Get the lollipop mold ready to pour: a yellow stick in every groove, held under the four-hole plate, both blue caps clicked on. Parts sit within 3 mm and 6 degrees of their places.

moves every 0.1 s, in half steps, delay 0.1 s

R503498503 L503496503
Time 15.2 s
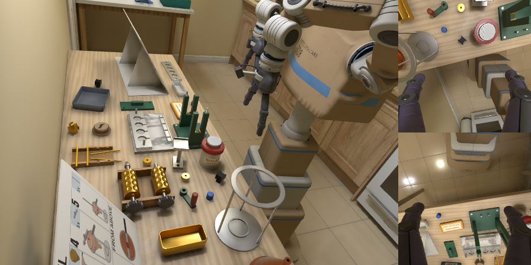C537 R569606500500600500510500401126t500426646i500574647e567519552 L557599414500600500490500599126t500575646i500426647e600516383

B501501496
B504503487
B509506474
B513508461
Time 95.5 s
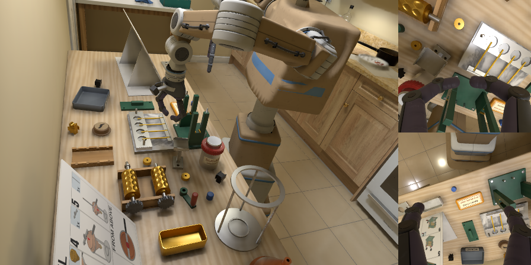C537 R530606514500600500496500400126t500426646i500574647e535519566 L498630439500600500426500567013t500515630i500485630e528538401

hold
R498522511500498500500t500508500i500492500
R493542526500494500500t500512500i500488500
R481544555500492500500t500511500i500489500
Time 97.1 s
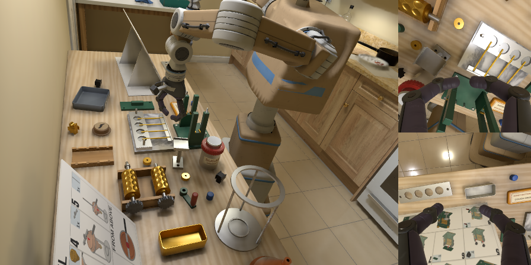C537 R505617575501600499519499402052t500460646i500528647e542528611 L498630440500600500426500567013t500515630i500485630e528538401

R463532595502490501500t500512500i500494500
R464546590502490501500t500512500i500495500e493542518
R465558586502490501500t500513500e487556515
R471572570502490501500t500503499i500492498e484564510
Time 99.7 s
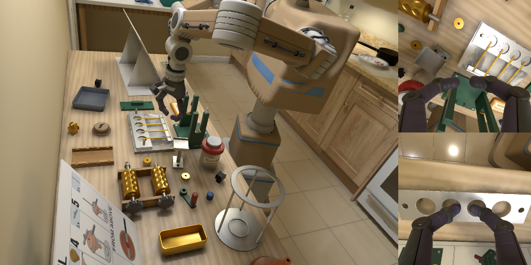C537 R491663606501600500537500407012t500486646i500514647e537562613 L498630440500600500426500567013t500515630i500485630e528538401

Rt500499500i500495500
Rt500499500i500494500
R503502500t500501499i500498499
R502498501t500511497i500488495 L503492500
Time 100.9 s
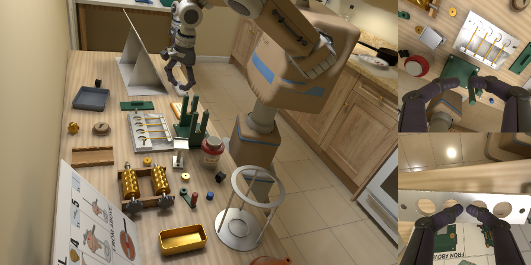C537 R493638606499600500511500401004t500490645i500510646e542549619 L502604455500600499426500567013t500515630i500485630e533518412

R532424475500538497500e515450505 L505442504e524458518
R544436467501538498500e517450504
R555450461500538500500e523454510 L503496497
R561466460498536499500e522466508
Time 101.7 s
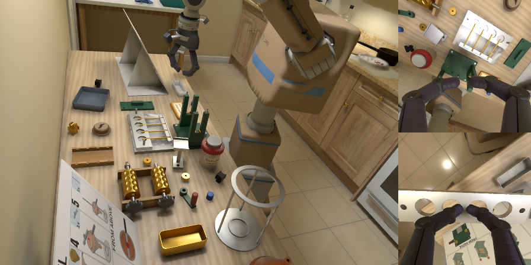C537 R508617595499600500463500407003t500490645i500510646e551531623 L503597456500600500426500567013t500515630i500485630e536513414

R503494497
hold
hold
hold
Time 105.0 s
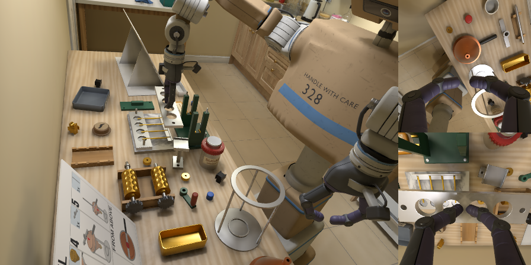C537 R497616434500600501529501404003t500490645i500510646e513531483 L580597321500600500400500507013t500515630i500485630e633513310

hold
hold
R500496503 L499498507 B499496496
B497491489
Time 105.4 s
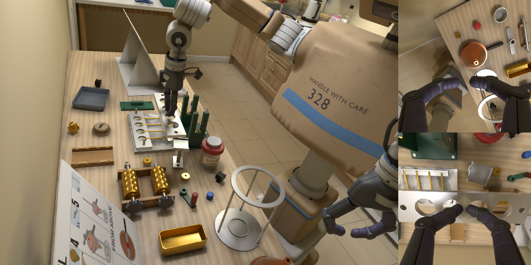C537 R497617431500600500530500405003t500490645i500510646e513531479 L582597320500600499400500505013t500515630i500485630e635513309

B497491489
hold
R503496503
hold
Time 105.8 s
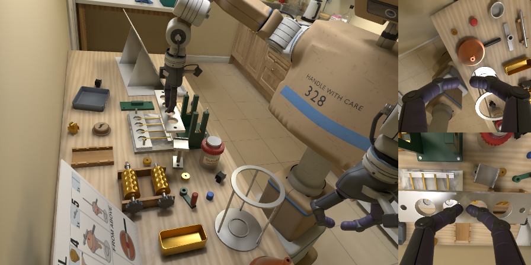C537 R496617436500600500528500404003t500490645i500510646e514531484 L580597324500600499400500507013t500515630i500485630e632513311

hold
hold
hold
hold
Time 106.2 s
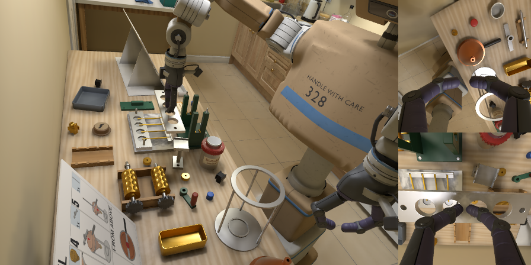C537 R497617435500600500528500404003t500490645i500510646e514531484 L580597323500600500400500507013t500515630i500485630e632513311

hold
hold
hold
hold
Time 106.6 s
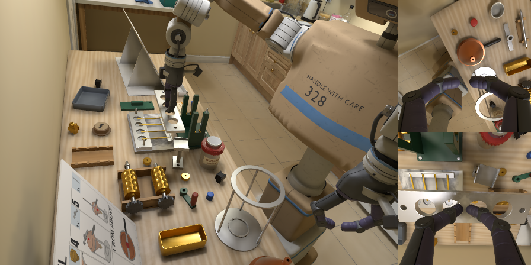C537 R496617435500600500528500404003t500490645i500510646e514531484 L580597323500600500400500507013t500515630i500485630e632513311

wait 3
R495512509
R483528520
R463528539
R445516558498498499500
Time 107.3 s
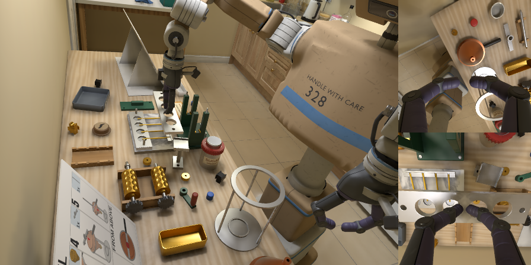C537 R494621438500600500529500404003t500490645i500510646e513534486 L580597323500600500400500507013t500515630i500485630e632513311

R434514570
R434522570
R439538564499500502500
R447554552499498502500
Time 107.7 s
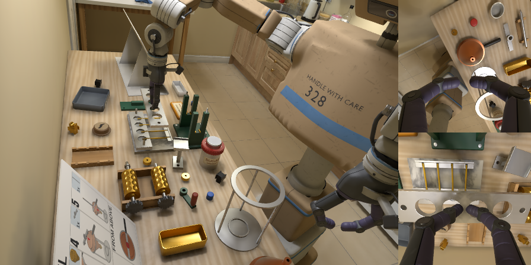C537 R482625450501600499529499404003t500490645i500510646e513538491 L580597323500600500400500507013t500515630i500485630e632513311

R462572538e487554494
R476582524500498500500e486560488
R491576513e489558485
R498556506e492546491
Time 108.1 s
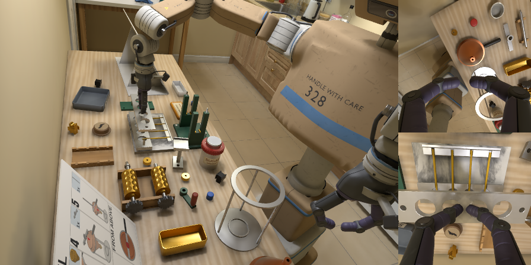C537 R473640459502600499530498405003t500490645i500510646e511547491 L580597323500600500400500507013t500515630i500485630e633513311

R503528500
R504508498
R504496498
hold
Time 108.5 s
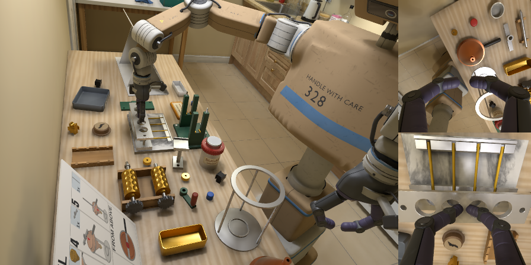C537 R472648460502600499531498405003t500490645i500510646e510553490 L580597323500600500400500507013t500515630i500485630e633513311

hold
hold
R501500498499500502500
R503506497
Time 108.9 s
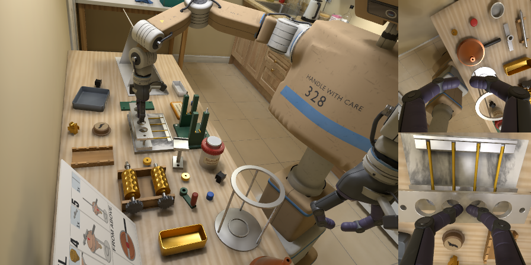C537 R472648460502600498531498405003t500490645i500510646e510553490 L580597323500600500400500507013t500515630i500485630e632513311

R503512500
R503514500
R503520500
R504524498
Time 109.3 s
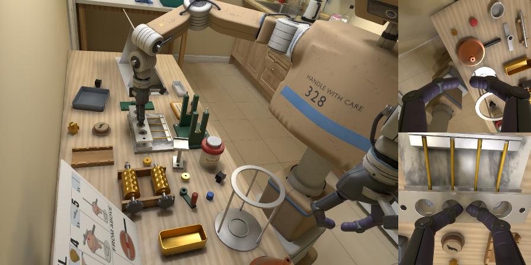C537 R472652460501600498530498405003t500490645i500510646e510556490 L580597323500600500400500507013t500515630i500485630e632513311

R504520498
R504510498
R504502498
hold
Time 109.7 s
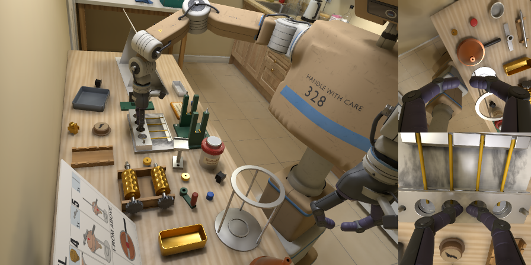C537 R472656460501600498531498405003t500489645i500510646e509558489 L580597323500600500400500507013t500515630i500485630e632513311

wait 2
R504498498t500510496i500483492
Rt500501500i500499500
R504496498t500498500i500502500
R503490500t500496500i500504500
R504468498500496500500t500494500i500507500
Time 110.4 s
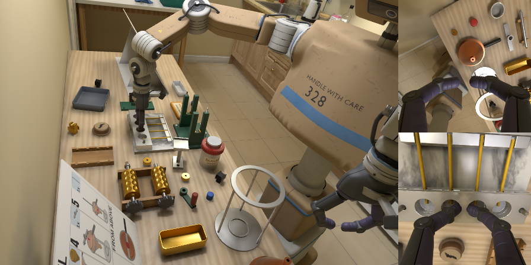C537 R472656459501600498531498405008t500487646i500511646e509558489 L580597323500600500400500507013t500515630i500485630e632513311

R508442491500490500500t500499500i500503500
R516426466502480501500t500491500i500511500
R524428436502474501500
R530444407500470500500
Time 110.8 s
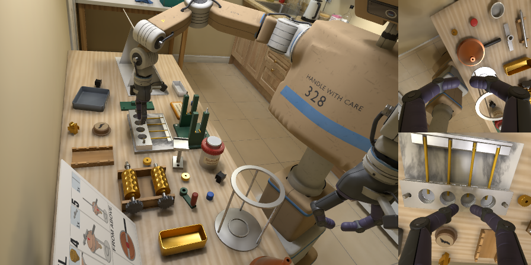C537 R474643452500600498542498409026t500478646i500520646e510551488 L580597323500600500400500507013t500515630i500485630e633513311

R535466395501470498500t500497500e492478421
R539484391501470498500e494486413
R543492392502470501500e498492414
R554498398500470500500e503498418
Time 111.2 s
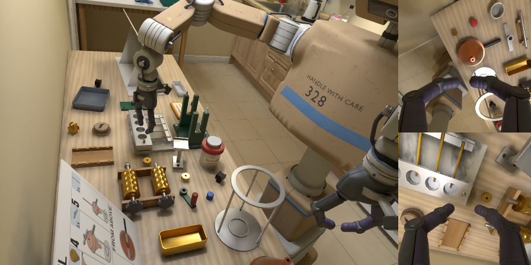C537 R481639431501600499561499420032t500475646i500524646e508548473 L580597323500600500400500507013t500515630i500485630e632513311

R564496402500470500500
R576496407500470500500
R583496413500470500500
R591498426500470500500
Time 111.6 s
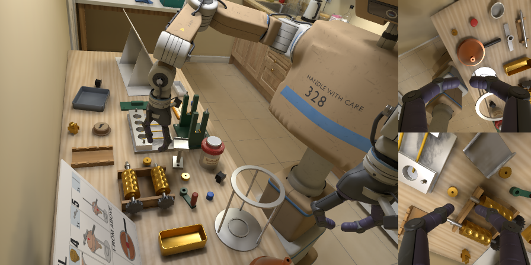C537 R495639411501600500576499435032t500475646i500524646e510547458 L580597323500600500400500507013t500515630i500485630e632513311

R595498437499470502500
R605498443499470502500
R609498451500470500500
R612502460500470500500e523498443
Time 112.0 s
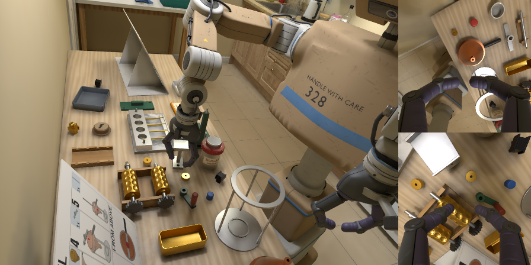C537 R515639399499600500588501453032t500475646i500524646e513547447 L580597323500600500400500507013t500515630i500485630e632513311

R611510464498470499500e524500444
R600532470498470499500e527520441
R585556476501472498500
R553568485500478500500
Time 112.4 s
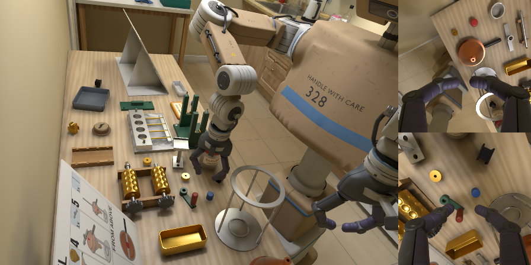C537 R533644392499600500595501470032t500475646i500524646e517548439 L580597323500600500400500507013t500515630i500485630e632513311

R524564494500486500500
R504540501
hold
hold
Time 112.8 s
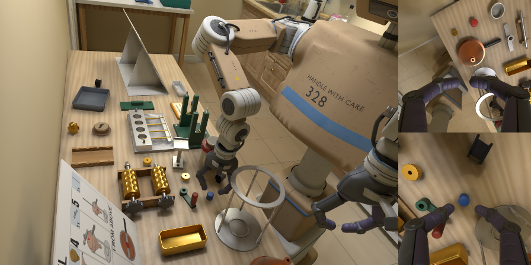C537 R538655391500600501598501478032t500475646i500524646e520557432 L580597323500600500400500507013t500515630i500485630e632513311

hold
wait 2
R500498503
R499498504
hold
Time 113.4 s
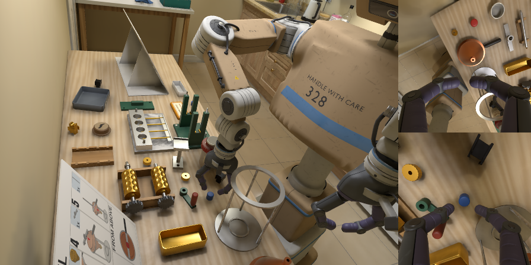C537 R538655391500600500598500478032t500475646i500524646e520557433 L580597323500600500400500507013t500515630i500485630e632513311

hold
hold
R502522504498500499500
R503542505t500506500i500495500
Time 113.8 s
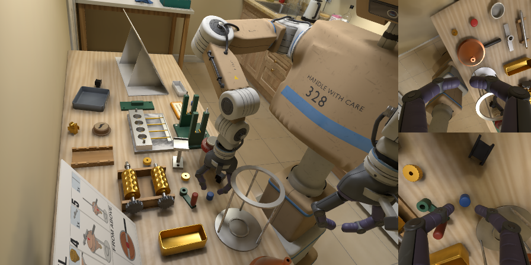C537 R538655391500600500598500478032t500475646i500524646e520557433 L580597323500600500400500507013t500515630i500485630e632513311

R503538505t500503499i500497499
R502518501t500511496i500484495
Rt500505500i500496500
Rt500502501
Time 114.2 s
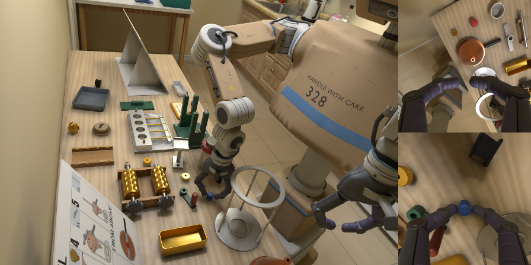C537 R538662391500600500598500478018t500482644i500517645e520562432 L580597323500600500400500507013t500515630i500485630e632513311

Rt500504499i500493498
Rt500514494i500477490
R500494503t500523488i500466480
R502472504i500468482
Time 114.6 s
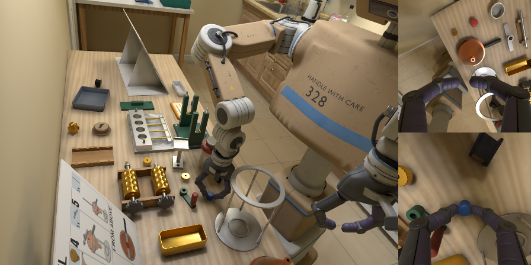C537 R538662391500600500598500478016t500483645i500515645e520562432 L580597323500600500400500507013t500515630i500485630e632513311

R500446503t500524488i500467482
R490420502500510500500
R476406503500522500500
R448418505500530500500e489442528
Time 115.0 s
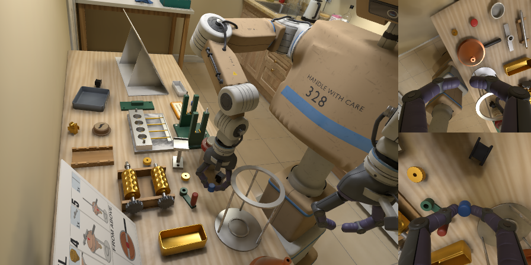C537 R535648391500600499596500471015t500483645i500515644e518553436 L580597323500600500400500507013t500515630i500485630e632513311

R420440507500534500500e489460528
R401464507501536498500
R393478508500536500500
R394494519502534501500
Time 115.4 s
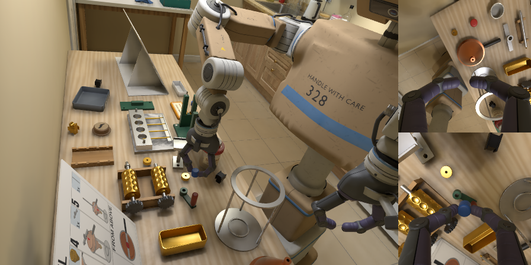C537 R520640392501600499588499452015t500483645i500515644e516547441 L580597323500600500400500507013t500515630i500485630e632512311

R396494529500534503500
R404496546499534502500
R414498563499536502500
R426498576500534500500
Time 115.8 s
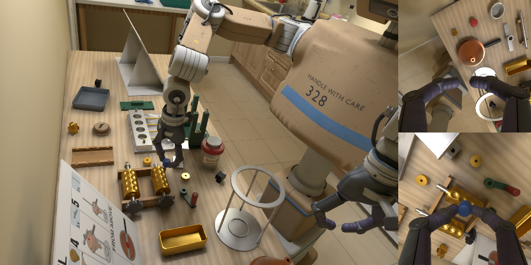C537 R498639399500600499573499431015t500483645i500515644e513548447 L580597323500600500400500507013t500515630i500485630e632513311

R437498585502534501500
R446498593502534501500
R454498598502534501500e488498569
R460502601500536500500e491500572
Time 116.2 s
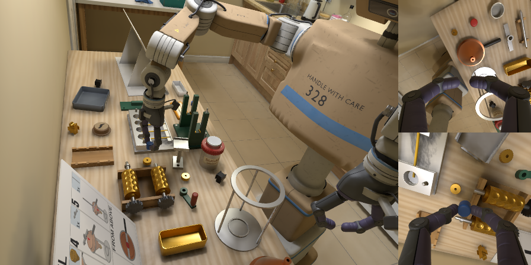C537 R485639417500600500554500416015t500483645i500515644e509549459 L580597323500600500400500507013t500515630i500485630e632513311

R466508595500534500500
R477522573502528501500
R488534545502520501500
R496526520502512501500
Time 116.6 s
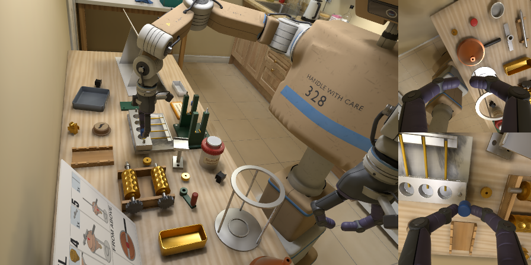C537 R478644435500600500533500405015t500483645i500515644e508552475 L580597323500600500400500507013t500515630i500485630e632513311

R500508506
hold
hold
hold
hold
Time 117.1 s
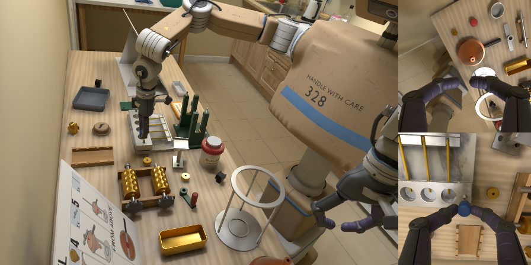C537 R478646436500600500531500405015t500483645i500515644e508553475 L580597323500600500400500507013t500515630i500485630e632513311

R504496498
R505496497
hold
hold
hold
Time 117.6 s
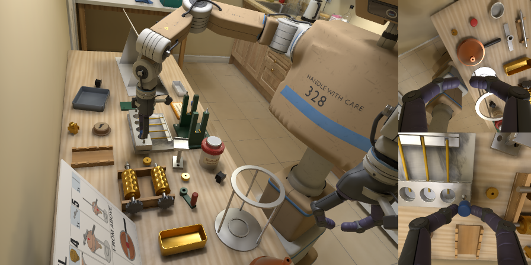C537 R478646436500600500531500405015t500483645i500515644e508553475 L580597323500600500400500507013t500515630i500485630e632513311

R510508504506500502500
R515520505513500503500
R513524503
R507520501504500501500
R504518501
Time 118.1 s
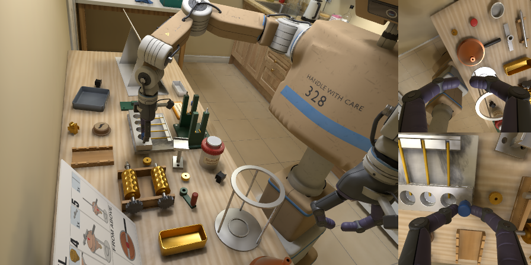C537 R479650436499600506531506405015t500483645i500515644e508555471 L580597323500600500400500507013t500515630i500485630e632513311

R504518501
R504518501
R504514498
R504510501
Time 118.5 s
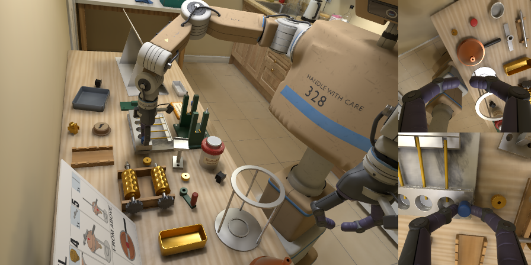C537 R479653436498600506531507405014t500484644i500514644e508557471 L580597323500600500400500507013t500515630i500485630e632513311

Rt500524488i500469484
hold
hold
R504498501
R504490501
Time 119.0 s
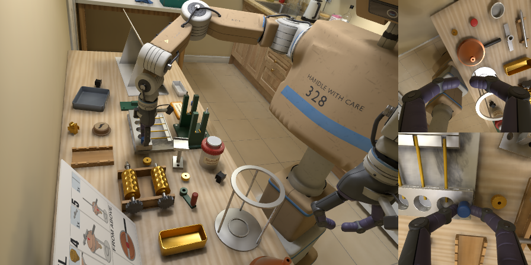C537 R479654436498600506531507405014t500483644i500514644e508557471 L580597323500600500400500507013t500515630i500485630e632513311

R504490501
hold
hold
hold
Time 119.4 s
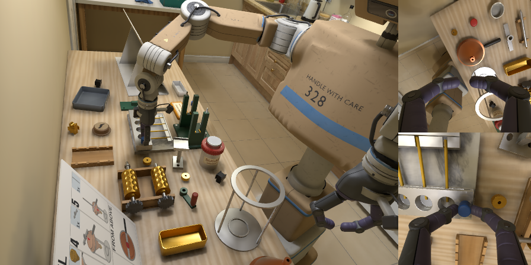C537 R479653437498600506530506405015t500484644i500515645e508557471 L580597323500600500400500507013t500515630i500485630e632513311

R506496500t500518492i500474488
Rt500506498i500491497
Rt500499500i500501500
R504490501t500497500i500503500
R502472513t500496499i500505500
R496454529500502500500i500503500
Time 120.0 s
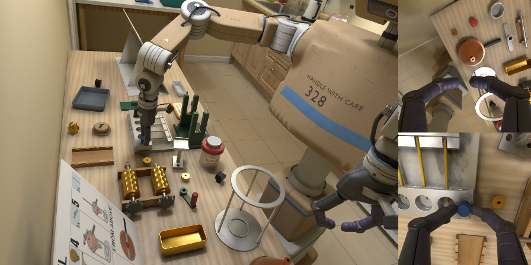C537 R480652437499600506531507405021t500480645i500518645e508556472 L580597323500600500400500507013t500515630i500485630e632513311

R489458565500506500500t500499500
R483476596498508499500i500501500
R481492616498508499500t500499501i500503500e510492583
R484496616497508500500t500497501i500503501e516494580
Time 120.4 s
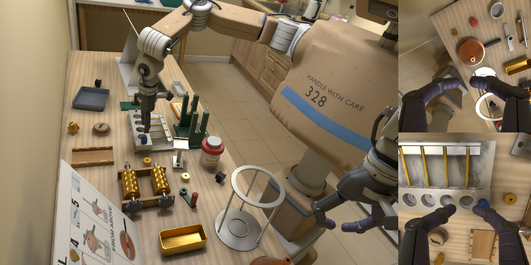C537 R477646448499600506527506404025t500479645i500520645e509553482 L580597323500600500400500507013t500515630i500485630e632513311

R494496617497508500500t500497501i500503501
R504496615500508500500
R517498615500506500500
R526498613500506500500
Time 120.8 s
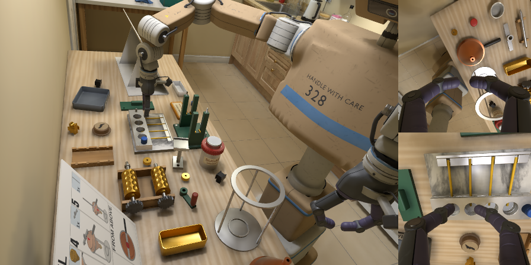C537 R475646473499600504522504403031t500476646i500524646e513552500 L580597323500600500400500507013t500515630i500485630e632513311

R540498612498508499500t500499500
R553498607498508499500
R565496596499508502500
R576498590499508502500
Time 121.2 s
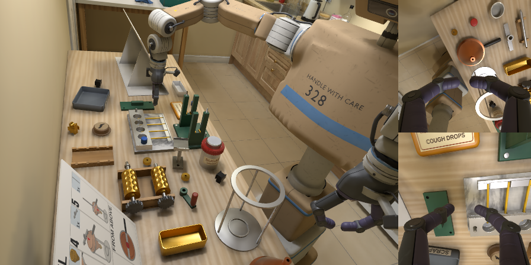C537 R484646498500600502517502401032t500475646i500524646e529557524 L580597323500600500400500507013t500515630i500485630e632513311

R584498581498508499500
R590498573498508499500e588524563
R600498568498508499500e598508558
R604498561498508499500e596486549
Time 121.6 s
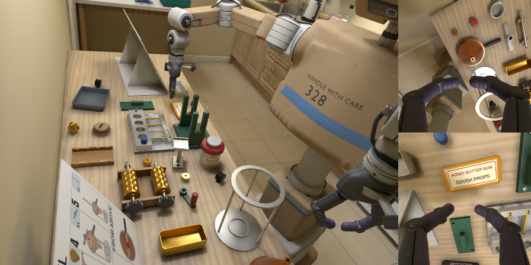C537 R499646512500600500512500401032t500475646i500524646e543562535 L580597323500600500400500507013t500515630i500485630e632513311

R604506554498508499500e593468539 Le496502502
R595518546498506499500e581458528
R566538531498504499500
R534550516500504500500
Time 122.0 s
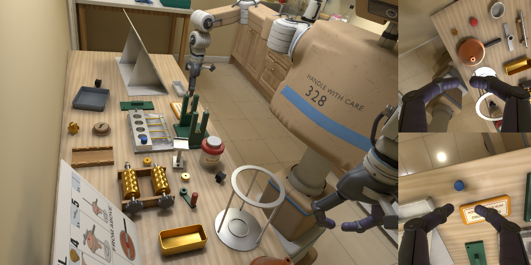C537 R521649525500600500506500400032t500475646i500524646e565556544 L580597323500600500400500507013t500515630i500485630e632513311

R512536505
R504512501
hold
hold
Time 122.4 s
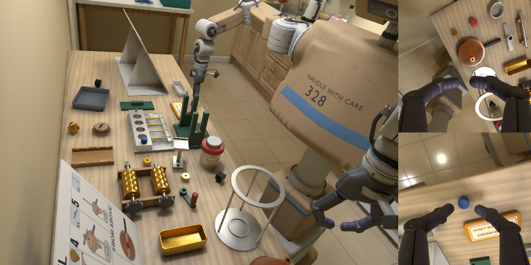C537 R523656526500600500505500400032t500475646i500524646e565557544 L580597323500600500400500507013t500515630i500485630e632513311

R501516498
R499534502t500505500i500494500
R499532502t500502500i500497500
R500514500t500510497i500484495
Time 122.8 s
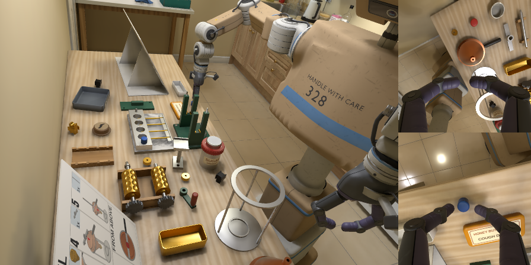C537 R523661526500600500505500400028t500477646i500522647e562558544 L580597323500600500400500507013t500515630i500485630e632513311

R503502500t500504500i500495500
Rt500503501i500497501
R504498498t500504499i500494498
Rt500514494i500478490
